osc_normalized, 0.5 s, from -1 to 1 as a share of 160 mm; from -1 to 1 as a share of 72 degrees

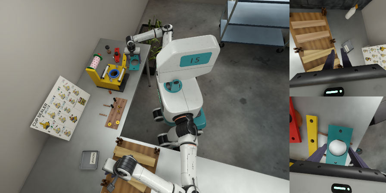R 270 -548 22, 0 0 -100, -97 24 0, 91. L 484 379 307, 51 0 -86, 75 -50 44, 25. Base. Camera 231 449 1209, 1 -46 -89, -98 16 -9

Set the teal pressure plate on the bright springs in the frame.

[0.023, 0.050, 0.323, 0.000, 0.000, -0.007, -0.27, 0.000, 0.000, 0.000, 0.000, 0.000, 0.000, 0.60, 0.000, 0.000, 0.000]
